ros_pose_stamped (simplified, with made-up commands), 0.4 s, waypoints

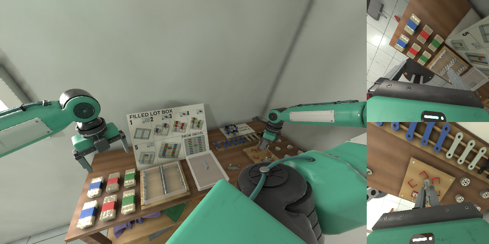R 161 -735 66, 0 1 -100, 15 -99 -1, 12. L 497 -64 235, 0 0 -100, 0 -100 0, 110. Base. Camera 117 -63 588, 59 -56 -58, -69 -73 0
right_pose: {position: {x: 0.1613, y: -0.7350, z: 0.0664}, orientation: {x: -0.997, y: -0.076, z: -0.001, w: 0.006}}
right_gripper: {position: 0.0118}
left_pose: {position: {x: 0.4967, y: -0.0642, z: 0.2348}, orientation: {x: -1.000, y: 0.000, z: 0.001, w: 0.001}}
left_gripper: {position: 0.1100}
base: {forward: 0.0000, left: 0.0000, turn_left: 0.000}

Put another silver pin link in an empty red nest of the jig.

right_pose: {position: {x: 0.1460, y: -0.7619, z: 0.0360}, orientation: {x: -0.999, y: -0.033, z: -0.001, w: 0.004}}
right_gripper: {position: 0.0000}
left_pose: {position: {x: 0.4969, y: -0.0645, z: 0.2347}, orientation: {x: -1.000, y: 0.000, z: 0.001, w: 0.000}}
